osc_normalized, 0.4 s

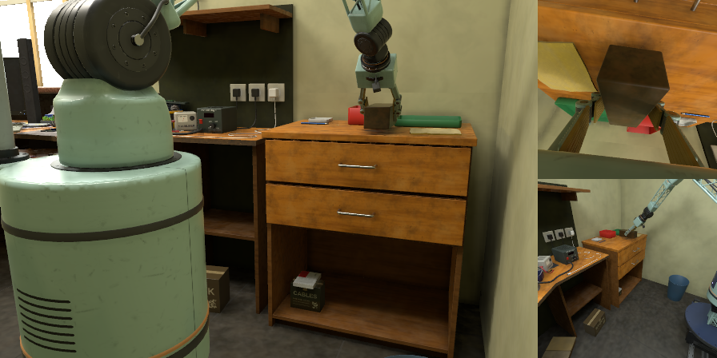R 1081 -258 866, 69 0 -72, 0 100 0, 84. Base. Camera -511 -485 987, 90 37 -22, 38 -92 -1

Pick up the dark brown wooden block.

[-0.039, 0.001, 0.100, 0.000, 0.000, 0.000, 0.19, 0.000, 0.000, 0.000]
